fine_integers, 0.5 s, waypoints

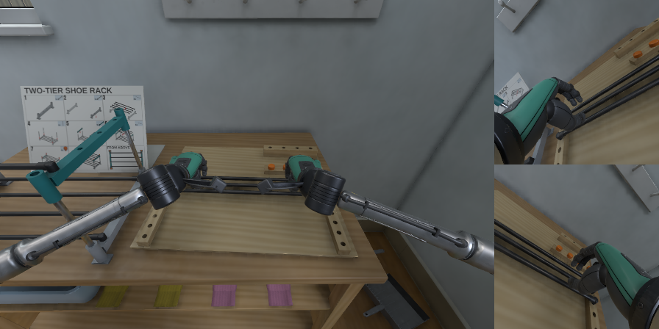R 603 -124 86, 42 -1 -91, 91 -3 42, 23, tips 15 28 125, 24 66 126, 6 66 126, -10 40 66, -21 39 60. L 613 136 87, 42 -1 -91, -90 4 -42, 23, tips 15 -28 124, 24 -65 125, 6 -66 126, -9 -40 66, -22 -40 59. Base. Head 0 27. Camera 167 0 470, 80 0 -60, 0 -100 0
60251,-12402,8591,20168,19445,4379,2299,1495,2788,12478,2406,6614,12558,614,6558,12555,-963,3995,6587,-2148,3882,5959,61318,13553,8724,-19387,20222,-4454,2290,1515,-2774,12438,2427,-6547,12530,593,-6580,12571,-950,-4041,6556,-2171,-3959,5915,0,0,0,14,4711

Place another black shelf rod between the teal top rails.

60303,-12327,6284,20192,19335,4266,2308,1503,2717,12478,2409,6660,12609,610,6525,12552,-968,4031,6578,-2111,3887,5938,61362,13605,6235,-19386,20221,-4454,2295,1527,-2766,12441,2424,-6514,12531,590,-6576,12568,-957,-4058,6569,-2151,-3962,5880,0,7,0,18,4713
